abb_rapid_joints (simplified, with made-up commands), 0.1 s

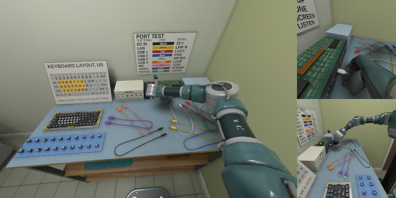R joints 86 25 -109 78 -130 92 -13, 668 -174 35, 50 -3 -87, -9 -100 -1, 0, tips 16 38 106, 18 57 108, 6 43 74, -10 40 66, -21 39 59. Torso joints 666. Base. Head -4 45. Camera 132 -9 569, 70 -5 -71, -7 -100 0
MoveAbsJ [85.6,24.7,-109.4,78.2,-130.2,91.7,-13.2], v10, fine, tool0;
g_MoveTo 0.0;
Set_thumb [16.3,37.9,106.2];
Set_index [18.5,56.8,107.9];
Set_middle [6.3,43.2,74.5];
Set_ring [-9.8,40.1,65.8];
Set_little [-21.0,39.3,59.3];
Set_torso [665.6];
Set_base [0.0,0.0,0.0];
Set_head [-4.0,45.0];

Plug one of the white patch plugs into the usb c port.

MoveAbsJ [86.1,25.8,-109.7,80.3,-130.9,91.0,-13.8], v100, fine, tool0;
Set_thumb [20.1,37.0,107.0];
Set_index [18.4,55.1,107.9];
Set_middle [6.2,43.1,74.5];
Set_ring [-9.8,40.0,65.8];
Set_little [-21.3,39.3,58.6];
Set_base [0.4,0.0,0.0];
